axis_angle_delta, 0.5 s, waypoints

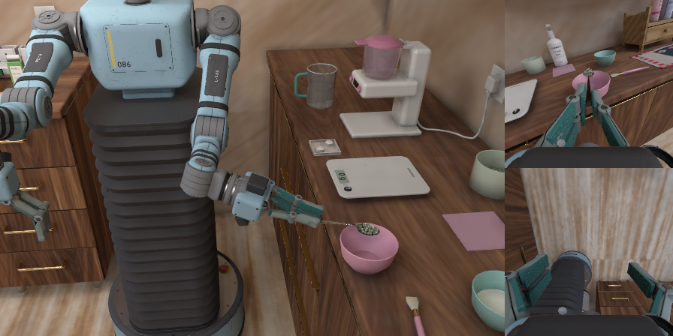R 553 -212 83, 0 0 -100, 0 -100 0, 120. L 559 355 90, 30 92 -25, 93 -35 -15, 8. Camera 1243 185 640, -84 7 -53, 9 100 -1

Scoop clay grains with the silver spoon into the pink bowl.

right position: 0.0 0.1 0.1
left position: -0.7 1.3 0.6; rotation: -0.15 0.92 -0.37 32.8; gripper: 0.0
